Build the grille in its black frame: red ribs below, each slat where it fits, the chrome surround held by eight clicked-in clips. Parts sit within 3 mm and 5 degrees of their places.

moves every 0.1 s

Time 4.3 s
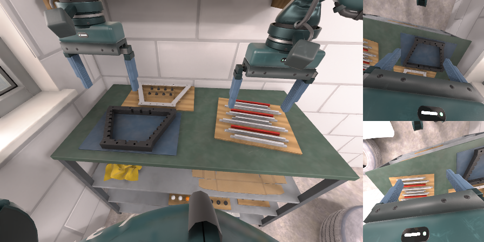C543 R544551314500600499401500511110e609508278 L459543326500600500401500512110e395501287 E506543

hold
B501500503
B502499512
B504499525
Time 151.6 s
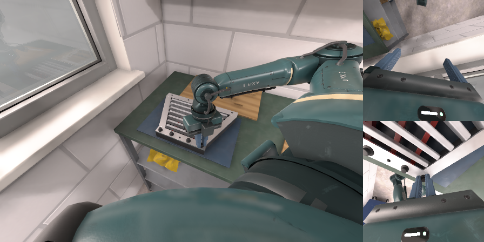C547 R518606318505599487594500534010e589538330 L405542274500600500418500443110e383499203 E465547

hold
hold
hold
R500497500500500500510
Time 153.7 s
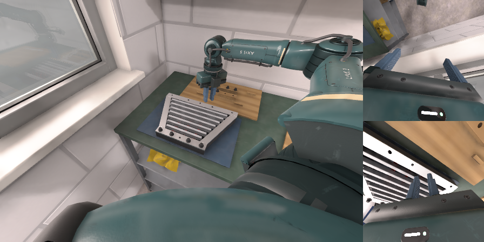C547 R531599376502600494594500534020e588535331 L405542274500600500418500443110e383499203 E465547

R512501556503500501500
R512502556503500501500
R512502556503500501500
R512502554503500500500
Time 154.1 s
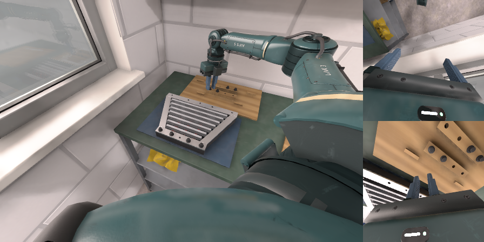C547 R536600399500600497594501534020e577536337 L405542274500600500418500443110e383499203 E465547

R510501546503500500500
R507501536
R504501521502500500500
hold
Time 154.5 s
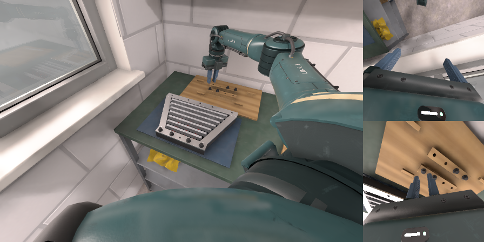C547 R539600412500600499594501534020e563537342 L405542274500600500418500443110e383499203 E465547

hold
hold
R500510500
R500520500
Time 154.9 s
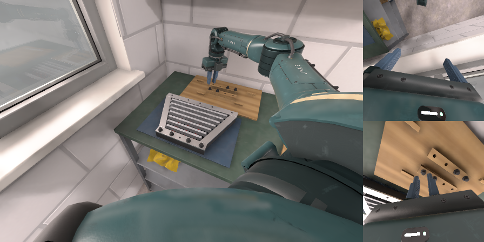C547 R539601412500600500594500534020e564538342 L405542274500600500418500443110e383499203 E465547

R500524500
R500521500
R499513500
hold
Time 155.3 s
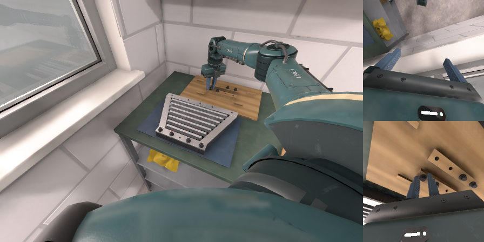C547 R539610412500600500594500534020e562542342 L405542274500600500418500443110e383499203 E465547

hold
R500500500500500500479
hold
hold
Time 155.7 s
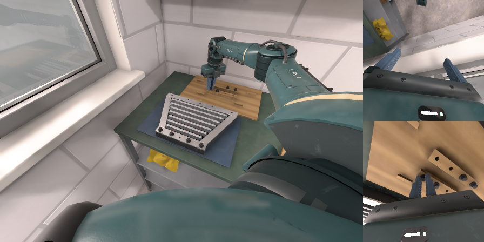C547 R539610412500600500594500534012e562542342 L405542274500600500418500443110e383499203 E465547

hold
hold
hold
R500482500
R497465499
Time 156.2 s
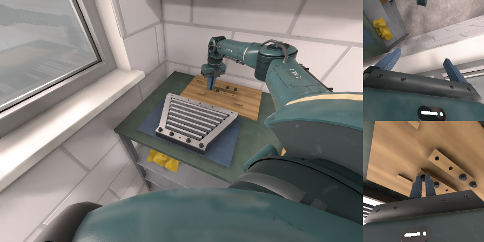C547 R538607412500600500594500534010e563541342 L405542274500600500418500443110e383499202 E465547

R483462493
R467472487e499484500
R454485483e492488502 Le499502500
R448495481
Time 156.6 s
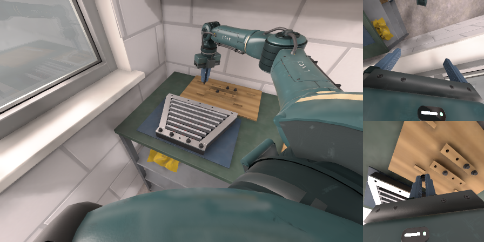C547 R526595407500600500594500534010e562534342 L405542274500600500418500443110e383499203 E465547

R447500480
R446500480
R446501480
R448502481
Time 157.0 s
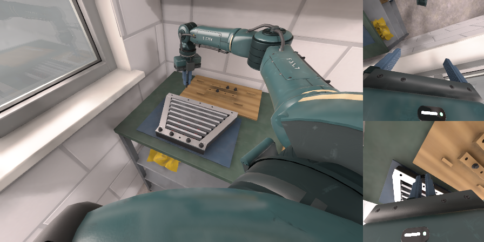C547 R506595400500600500594500534010e554534344 L405542274500600500418500443110e383499203 E465547

R455509484
R466515487
R482512493
R494504498
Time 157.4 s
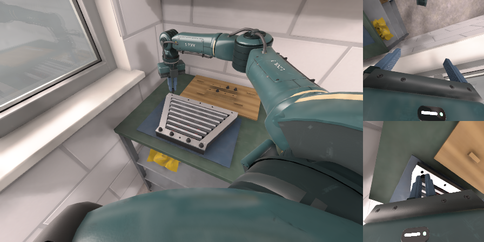C547 R489599393500600500594500534010e545536344 L405542274500600500418500443110e383499203 E465547

hold
hold
R499503502
R498506503
